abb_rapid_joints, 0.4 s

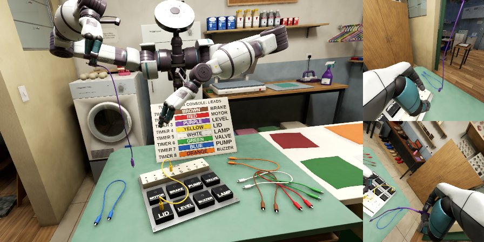R joints 146 66 -104 111 81 -78 25, 674 -365 492, 7 -26 -96, 97 25 0, 0, tips 24 45 133, 27 72 135, 9 56 79. L joints 121 33 -110 111 76 -30 69, 644 -126 241, -23 -44 -87, -88 48 -1, 17, tips 22 -32 153, 23 -84 155, 9 -54 93. Torso joints 510. Base. Camera 1442 -127 536, -93 8 -35, 11 99 -7
T_ROB_R: MoveAbsJ [146.3,66.1,-103.8,110.6,81.1,-78.1,25.3], vmax, fine, tool0;
T_ROB_R: g_MoveTo 0.0;
T_ROB_R: Set_thumb [24.1,45.3,133.1];
T_ROB_R: Set_index [27.0,71.6,135.2];
T_ROB_R: Set_middle [8.9,55.5,78.9];
T_ROB_L: MoveAbsJ [121.2,33.1,-110.1,110.8,75.7,-29.7,69.4], vmax, fine, tool0;
T_ROB_L: g_MoveTo 16.8;
T_ROB_L: Set_thumb [21.6,-32.0,153.2];
T_ROB_L: Set_index [22.9,-83.9,155.2];
T_ROB_L: Set_middle [8.8,-54.5,92.7];
Set_torso [510.4];
Set_base [0.0,0.0,0.0];

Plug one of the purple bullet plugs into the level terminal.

T_ROB_R: MoveAbsJ [146.9,76.4,-104.3,121.7,85.3,-73.4,12.3], vmax, fine, tool0;
T_ROB_R: g_MoveTo 0.3;
T_ROB_R: Set_thumb [25.1,51.5,130.5];
T_ROB_R: Set_index [28.2,64.8,132.1];
T_ROB_R: Set_middle [8.9,55.6,79.1];
T_ROB_L: MoveAbsJ [115.4,24.9,-109.0,105.8,65.3,-30.2,78.5], vmax, fine, tool0;
T_ROB_L: g_MoveTo 16.6;
T_ROB_L: Set_thumb [21.8,-32.0,153.2];
T_ROB_L: Set_index [22.8,-84.2,155.2];
T_ROB_L: Set_middle [8.0,-54.5,92.6];
Set_torso [509.6];
